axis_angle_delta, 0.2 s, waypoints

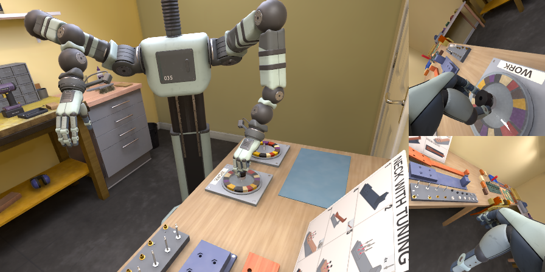R 519 -233 272, 0 0 -100, 100 0 0, 81, tips 13 -10 103, 18 89 104, 3 90 105, -11 90 102. L 438 206 51, 1 0 -100, -72 69 -1, 13, tips 13 -22 104, 13 -58 105, 5 -38 53, -8 -36 47. Base. Camera 1124 117 526, -90 -3 -43, 1 100 -9

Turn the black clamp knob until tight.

right position: 0.0 0.0 0.0; rotation: -0.86 -0.51 -0.01 0.1
left position: -0.1 -0.2 0.0; rotation: -0.21 0.67 0.71 0.4; gripper: 0.0; thumb: 0.0 -0.7 -0.2; index: 0.1 0.7 -0.2; middle: 0.0 0.0 0.0; ring: 0.0 0.1 0.1
base: 0.0 0.0 0.0
